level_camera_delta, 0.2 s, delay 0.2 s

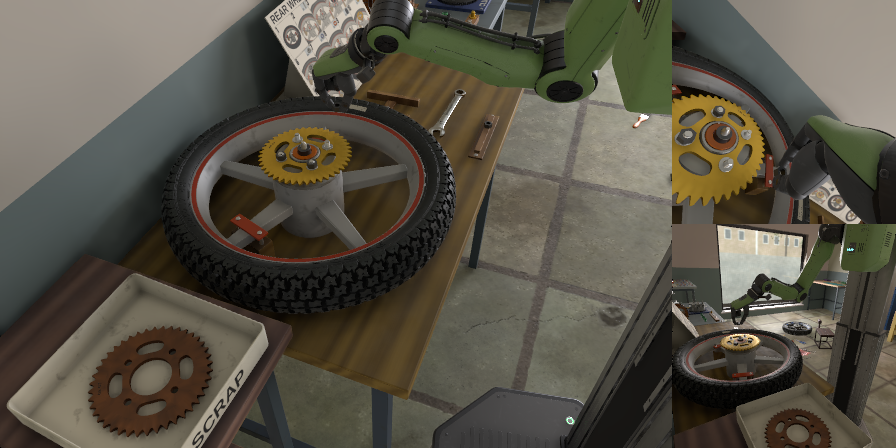R -31 563 902, 2 98 20, -87 -8 49, 4, tips 15 33 124, 16 60 125, 7 45 63, -10 43 56. Base. Camera 777, -4 70 71, 100 6 0

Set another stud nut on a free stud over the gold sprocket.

R436502473493490496496t502513496i502489496m500500500r500500500
